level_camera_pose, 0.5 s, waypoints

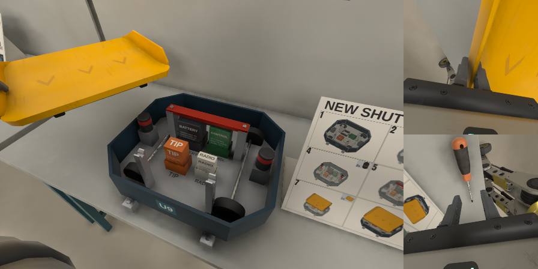R 392 368 5, -26 96 -7, -40 -17 -90, 38. L -519 250 416, 18 97 14, 78 -23 59, 12. Base. Head 20 45. Camera 496, 0 71 71, 100 0 0
R598592251474596493460483410038 L370563354518597514578477559012 B500500500 E500500

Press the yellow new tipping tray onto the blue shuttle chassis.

R598592251474596493461483410038 L382556357524596513589473536000
